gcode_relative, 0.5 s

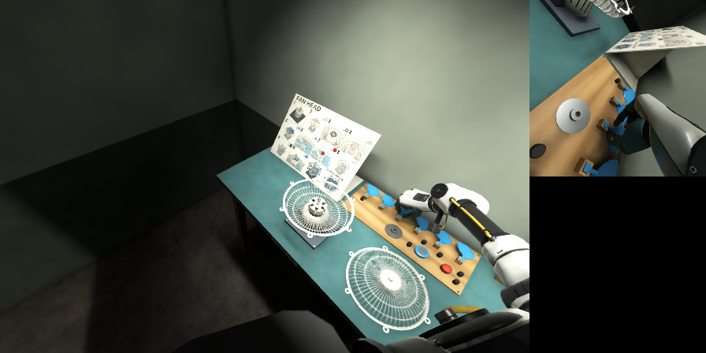R 380 -644 32, 11 -24 -96, 91 42 0, 5, tips 15 32 124, 16 61 125, 6 43 75, -10 40 66, -21 39 60. Base. Head -15 46. Camera 69 -28 708, 67 -18 -72, -26 -97 0

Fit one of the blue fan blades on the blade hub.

G91 G1 X0.1 Y-0.2 Z-8.9 A0.0 B0.0 C0.0 S5.3
